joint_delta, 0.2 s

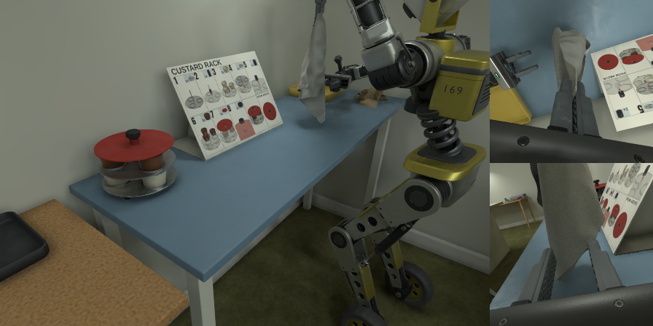R joints 73 48 -94 92 -1 55 -110, 419 -38 132, -18 98 0, 98 18 0, 37. L joints 155 15 -124 73 -30 103 22, 387 96 415, 0 0 -100, 40 92 0, 2. Torso joints 351. Base. Camera -343 1077 463, 66 -59 -46, -66 -75 0

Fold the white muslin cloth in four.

R500501500501500500500500 L495504513500492505562499 B500500500
